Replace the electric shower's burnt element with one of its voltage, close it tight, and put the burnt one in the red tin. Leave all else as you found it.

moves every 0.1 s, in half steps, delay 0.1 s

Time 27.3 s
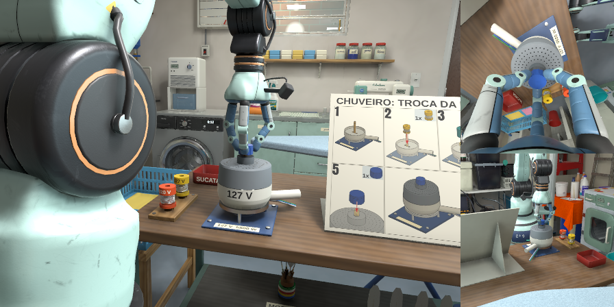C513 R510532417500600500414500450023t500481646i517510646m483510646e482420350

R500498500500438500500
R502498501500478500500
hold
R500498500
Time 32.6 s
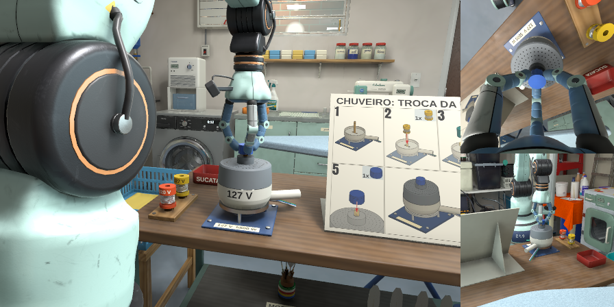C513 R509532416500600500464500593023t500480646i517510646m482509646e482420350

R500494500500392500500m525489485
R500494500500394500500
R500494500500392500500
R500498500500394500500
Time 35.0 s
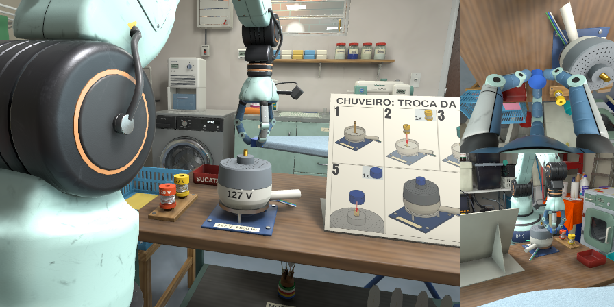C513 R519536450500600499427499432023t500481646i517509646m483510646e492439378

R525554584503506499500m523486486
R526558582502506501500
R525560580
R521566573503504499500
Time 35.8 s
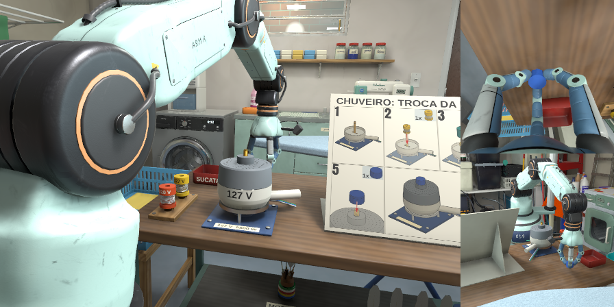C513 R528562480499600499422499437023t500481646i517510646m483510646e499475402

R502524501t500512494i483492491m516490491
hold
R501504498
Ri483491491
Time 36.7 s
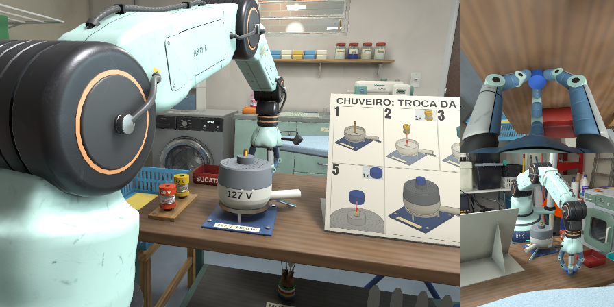C513 R528567480500600500422500437025t500480646i517510646m482510647e499477402

R500492500t500495500i504502500m496502500
R500480500500502500500t500484500i514508500m486509500
R497462496500504500500t500486500m488508500
R493440483500508500500t500490500i510505500m491506500
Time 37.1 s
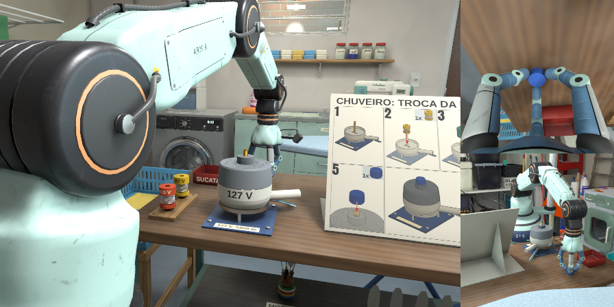C513 R528563480500600500422500438043t500469646i525515647m474514647e499474401

R490426465500512500500i504502500
R484426446500514500500
R481430430500516500500
R477438421500516500500
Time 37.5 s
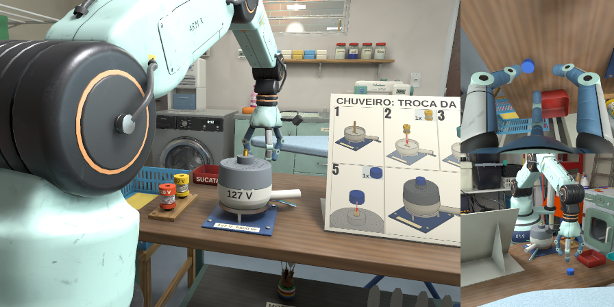C513 R525548471500600501416500445057t500463646i531518647m468518647e496454391

R476444419497516501500
R475450416497514501500
R474456415497514501500
R473460412499516502500
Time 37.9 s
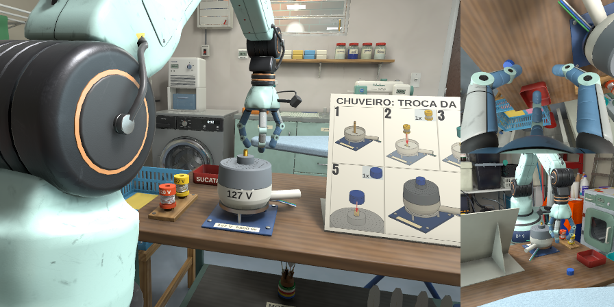C513 R520536453500600501410501455057t500463646i531518647m468518647e491436376

R474464410499516502500
R473466408498516499500
R472472409498516499500
R473482412497514501500
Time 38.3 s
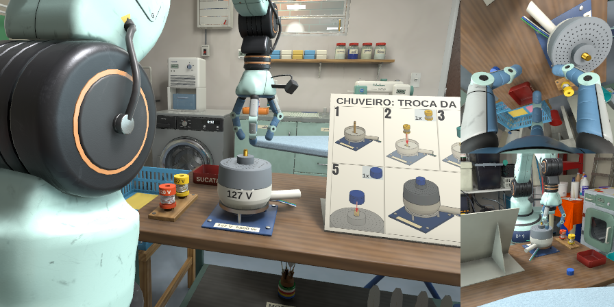C513 R514528433501600501406501467057t500463646i531518647m468518647e485424358

R475492416497514501500
R483506440499510502500
R489516466499506502500
R496514486
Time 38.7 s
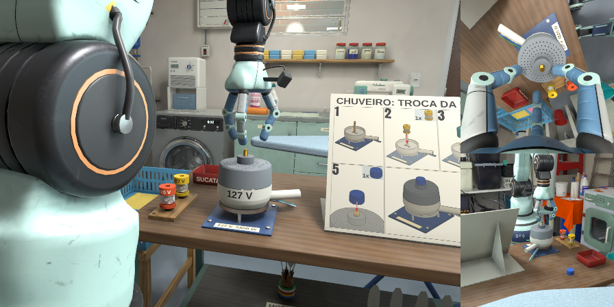C513 R509528417500600501403500475057t500463646i531518647m468518647e481419348

hold
hold
hold
R501514503t500504500i496498500m505498500
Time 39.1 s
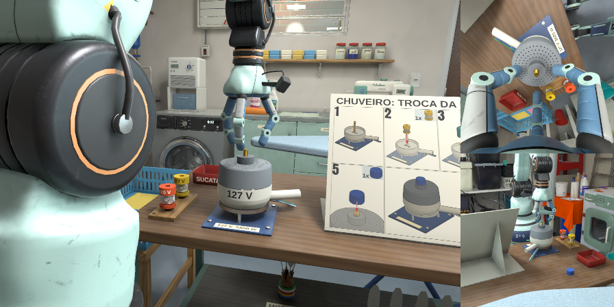C513 R509529416500600500403500476057t500463646i531518647m468518647e481419348

R501526503
R500532500t500504500i496497500m505497500
R500532500t500504500i496497500m505497500
R500524500t500504500i496497500m505497500
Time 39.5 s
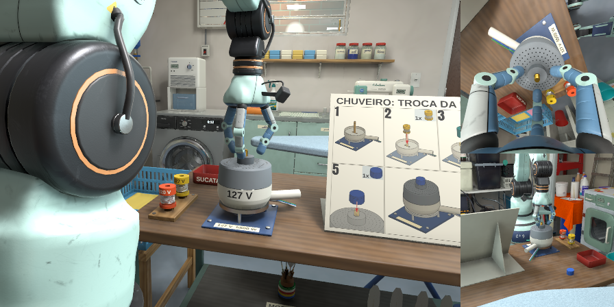C513 R509535417500600500403500476047t500468646i527516647m473515647e482421351

R500514500t500504500i496498500m505497500
Rt500504500i496498500m505497500
R500502500t500504500i496498500m505497500
Rt500504501i496498500m505497500
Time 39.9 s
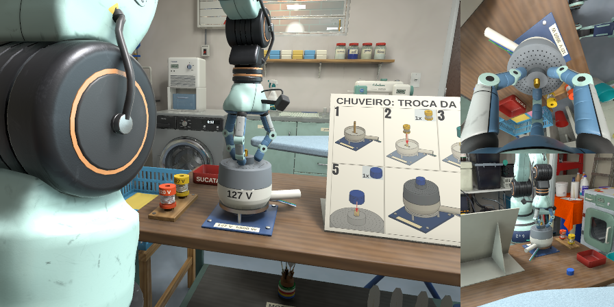C513 R509537417500600500403500476036t500473646i523513647m479512647e483421352

Rt500504501i496498500m505497500
Rt500501500i499500500m502499499
Rt500506497i492495496m509495495
R500500500t500511494i485491492m516491491
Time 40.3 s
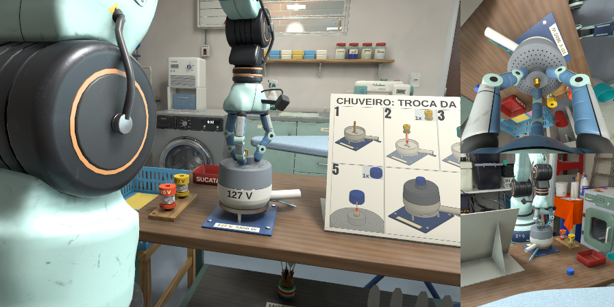C513 R509537417500600500403500476032t500475647i521512647m481511647e483421352

R500496500t500515493i480489490m520488489
R500482500m518489490
R500464500t500509496i487493494m512492494
R500436500
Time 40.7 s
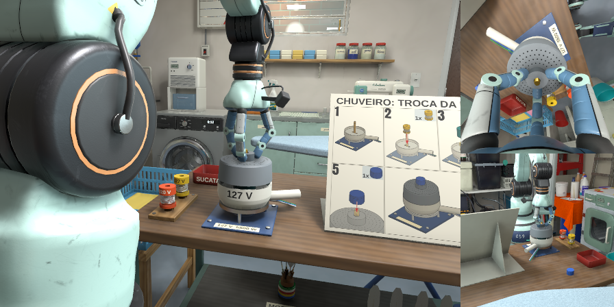C513 R509533417500600500403500476030t500476646i521511646m482511646e482420350

R500412500t500510496i486493494m513492494
R502402508t500512495i484492492m515491492
R506412519t500514494i482491491m517490491
R513444539t500515494m518490490
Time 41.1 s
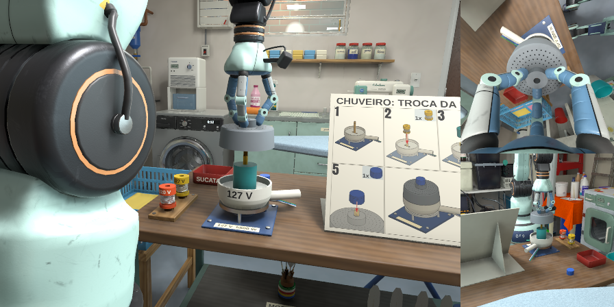C513 R510514419500600501403500476030t500475646i520511646m482510646e479418344

R521486557i482490491
R526526573
R527556579
R525574575
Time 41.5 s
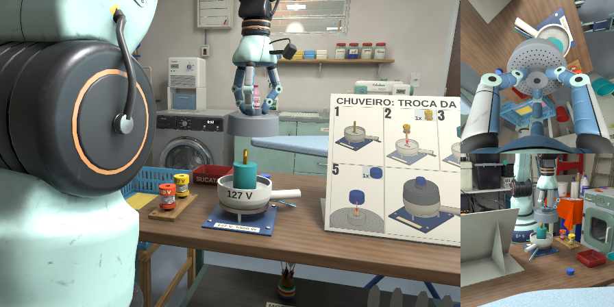C513 R515517433500600500403500476030t500476646i520511646m482511646e485424358

R523582570
R522588564
R521590562
R520594559
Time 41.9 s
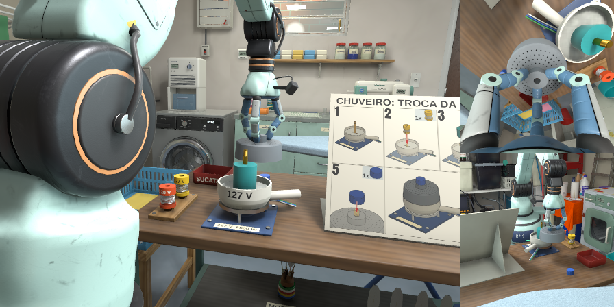C513 R520536448500600500403499476030t500476646i521511646m482511646e491436375

R518592551
R512584536
R507566520
R503546506
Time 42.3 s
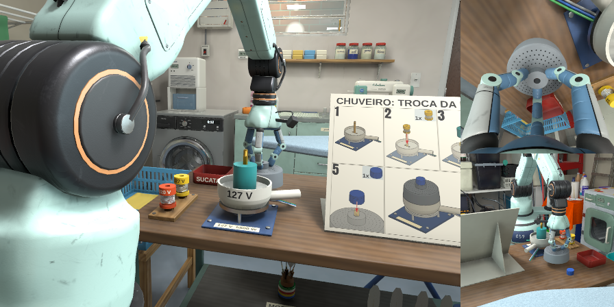C513 R522554456500600500403500476030t500476646i521511646m482511646e495447386

R502528501
R500512500
hold
hold
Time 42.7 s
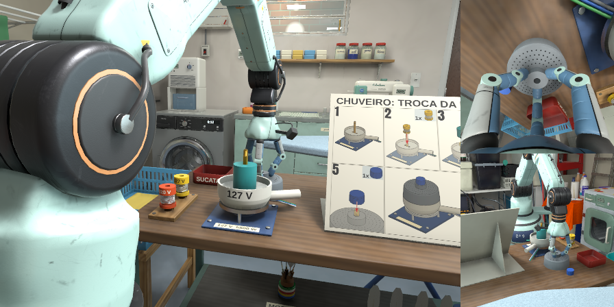C513 R523557456500600500403500476030t500476646i521511646m482511646e496449387

Rt500511496i486493494m513491494
R500498500t500504499i495497498m505497498
R500496500t500499500i501500500m499501500
R500492500t500497500i503501500m498502500
R498476499t500495500i504502500m496502500
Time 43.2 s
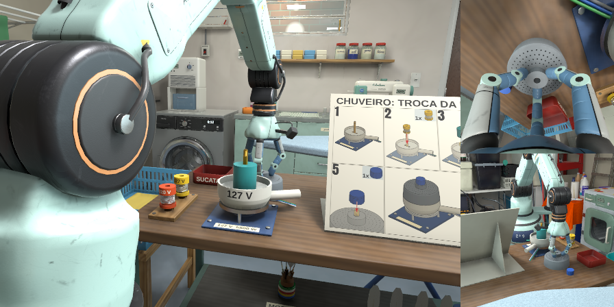C513 R523557456500600500403500476034t500474646i522512646m480512647e496448387

R497458496t500482500i515509500m482510500
R494436481t500484500i515510500
R488420464i512508500
R482420445
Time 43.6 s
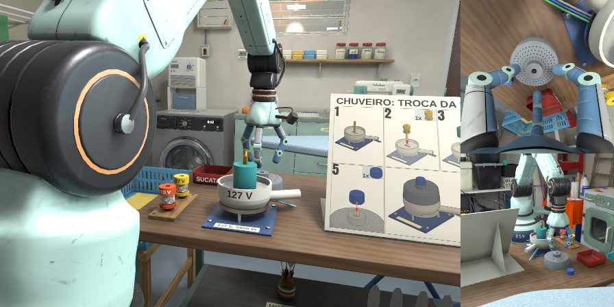C513 R521543452500600501403500476067t500457646i536521647m465521647e493440380

R477428430
R474442419497502501500
R470452413
R468464405
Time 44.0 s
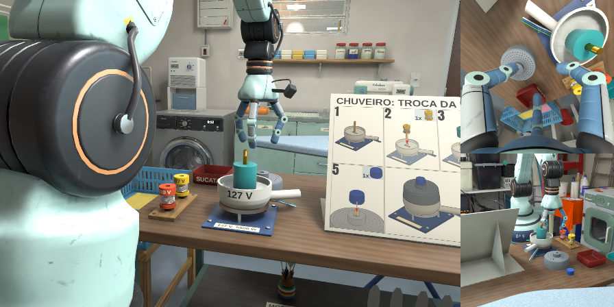C513 R515530435500600500403500477071t500456646i538522646m462522647e487427363

R468480405
R472504418
R480528441
R490540467
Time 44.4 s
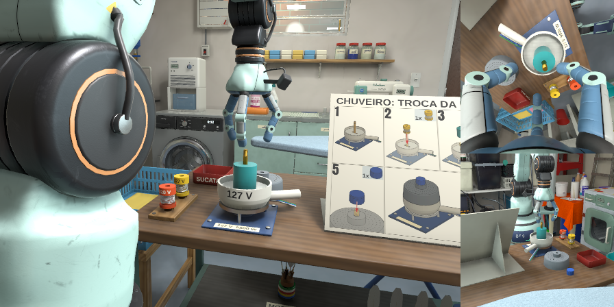C513 R510530418500600500403500477071t500456646i538522646m462522647e482420350

R497538489
R498524499
hold
hold
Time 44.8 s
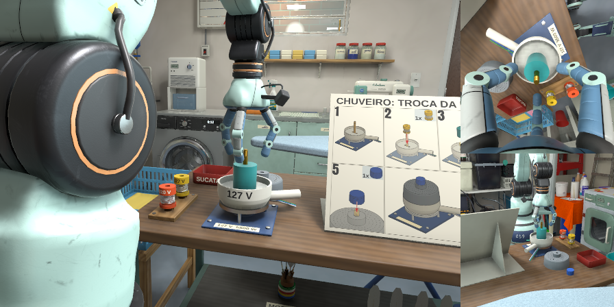C513 R509535416500600500403500477071t500456646i538522646m462522647e482421351

hold
R502514501t500504500i496498500m504497500
R502526501
R502530501t500504500i496498500m504497500
R500530500t500504500i496498500m504498500
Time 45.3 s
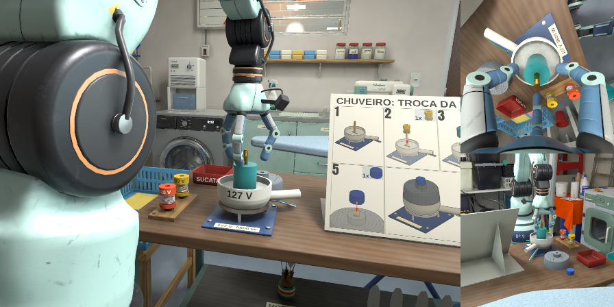C513 R509539417500600499403500477065t500460646i535520646m465520647e484422354

R500526500t500504500i496498500m505498500
R500516500t500504500i496497500m505498500
Rt500504500i496497500m504498500
Rt500504500i496497500m504497500
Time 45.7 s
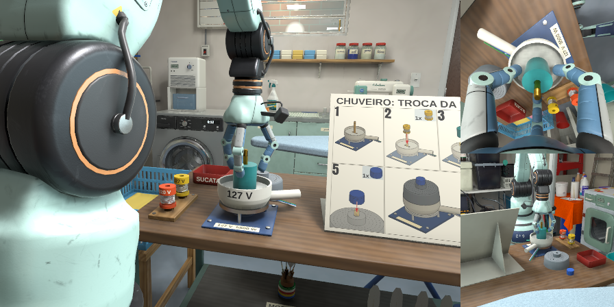C513 R509543417500600500403500477055t500464646i531518646m470518647e485423356

R500500500t500504500i496498500m504497500
Rt500504500i496498500m504497500
Rt500504500i496498500m504498500
R500496500t500501500i497498499m503498499
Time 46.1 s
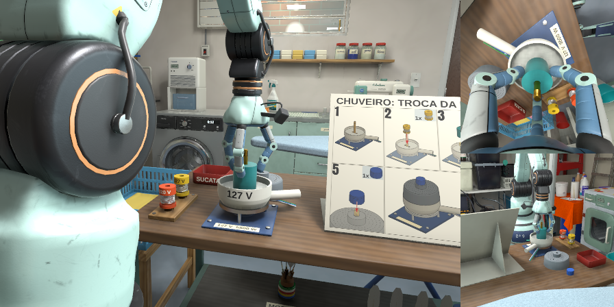C513 R509543417500600500403500477047t500468646i528516647m474515647e485423356

R500484500t500505498i492495497m508495497
R500468500t500509497i487492495m514492495
R498444499t500511496i486492494m514492494
R498424499500498500500t500510497i487493495
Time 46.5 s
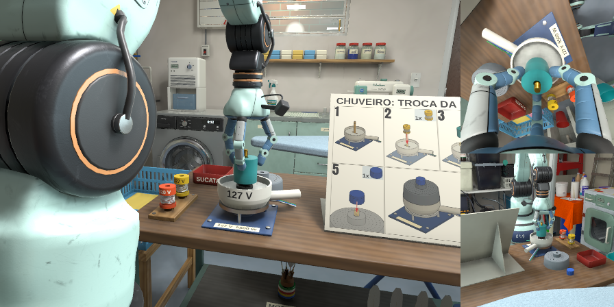C513 R509536417500600500403500477044t500468646i527515646m475514646e483421352

R500410500m513493495
R499406502500500500500
R493420512
R487446525
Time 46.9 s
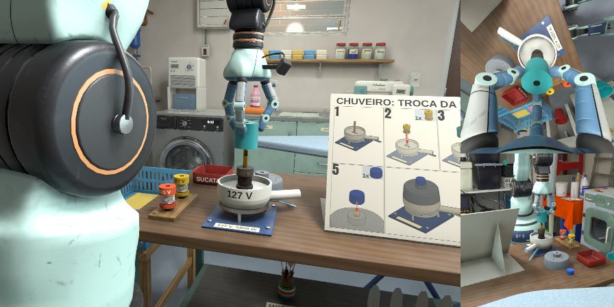C513 R508517418500600500403500476044t500469646i526515646m475514646e479418344

R479486543
R470520559
R465548563
R465566563
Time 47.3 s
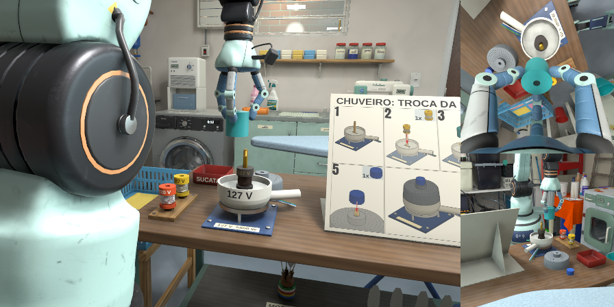C513 R503520429500600499403500476044t500469646i526515646m475514646e480421353

R466574561
R469576556
R471580553
R472584551
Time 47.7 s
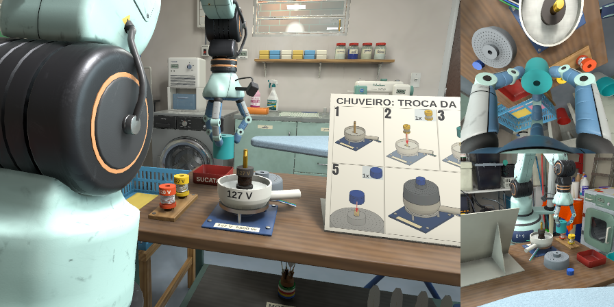C513 R496537441500600499403500476044t500469646i526515646m475514646e482429368

R474584547
R478582540
R484572525
R493554512
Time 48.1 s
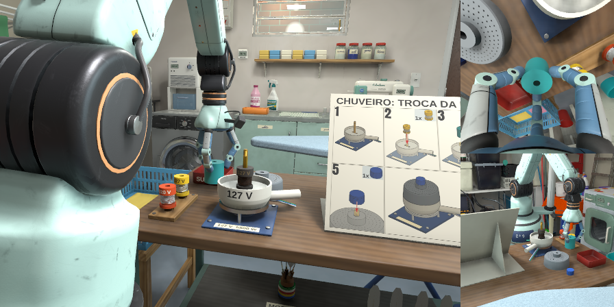C513 R491554450500600499403500476044t500469646i526515646m475514646e482438381

R498536504
R500522500
R501510498
hold
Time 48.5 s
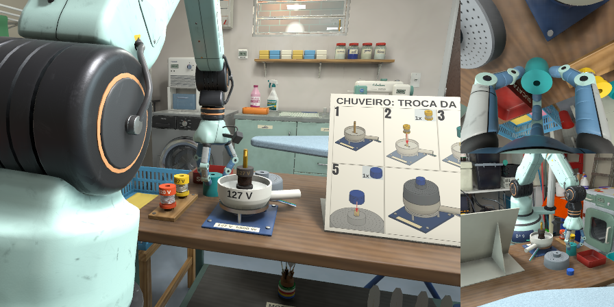C513 R490560450500600500403500476044t500469646i526515646m475514646e482441384

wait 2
Rt500505499i494496498m506496498
R500498500t500501500i499500500m501500500
R500496500t500498500i502501500m498501500
R500494500t500496500i503502500m497502500
R500478500t500493500i506504500m492505500
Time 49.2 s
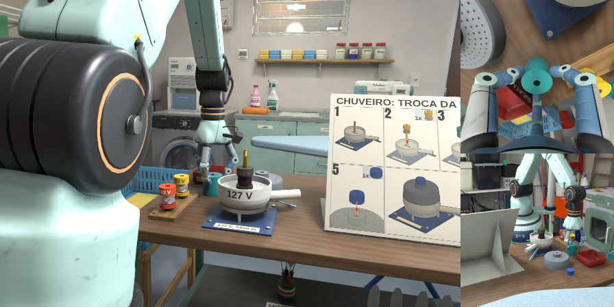C513 R490559450500600500403500476048t500467646i528516646m473515647e482440384

R501460498t500493500
R509442484t500497500
R517426468
R529424447
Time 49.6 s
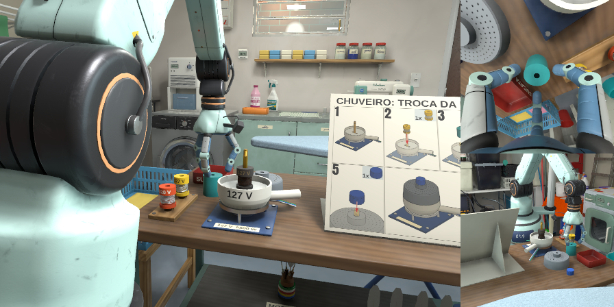C513 R492549448500600500403500476062t500461646i533519646m466519647e482434376

R537432433
R540442426
R542452423
R544462419
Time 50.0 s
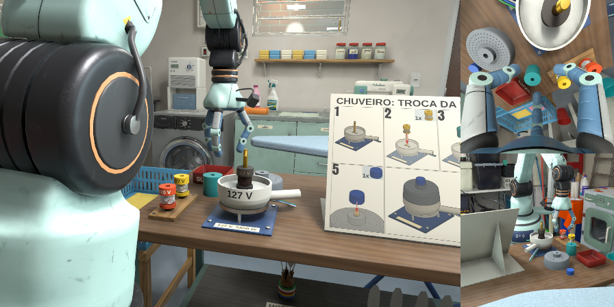C513 R500535433500600501403500476062t500461646i534519646m466520647e482424359

R543472421
R535494437
R525514459
R513528480
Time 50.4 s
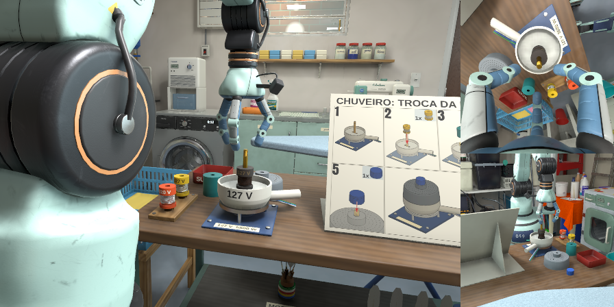C513 R508531418500600501403500476062t500461646i534519646m466520647e482420350

R503532495
R500522500
hold
hold
